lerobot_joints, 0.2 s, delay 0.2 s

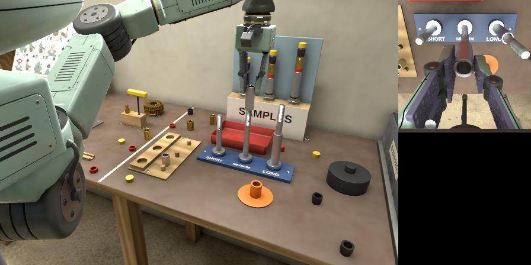R joints -28 115 80 77 67 105 125, 756 -139 1004, 0 1 -100, 1 -100 -1, 22. Torso joints 572. Base. Camera 66 -329 1236, 79 39 -47, 44 -90 -1
{"j1.pos": -28.0, "j2.pos": 114.8, "j3.pos": 79.9, "j4.pos": 77.3, "j5.pos": 67.4, "j6.pos": 104.7, "j7.pos": 125.2, "grip.pos": 18, "t1.pos": 571.9, "forward.pos": 0.0, "left.pos": 0.0, "turn_left.pos": 0.0}

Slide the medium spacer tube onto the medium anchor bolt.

{"j1.pos": -29.9, "j2.pos": 110.4, "j3.pos": 82.4, "j4.pos": 83.6, "j5.pos": 70.3, "j6.pos": 99.6, "j7.pos": 122.8, "grip.pos": 0, "t1.pos": 571.9, "forward.pos": 0.0, "left.pos": 0.0, "turn_left.pos": 0.0}
